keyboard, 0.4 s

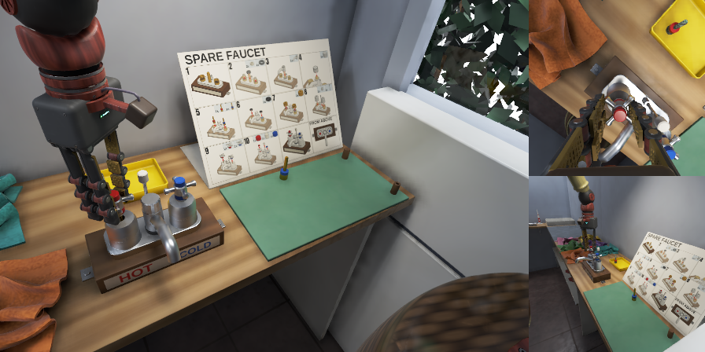R -201 343 348, 0 100 1, 24 -1 97, 34. Camera 1350, 5 62 78, 100 -9 0

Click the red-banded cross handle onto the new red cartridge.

> f8 x11
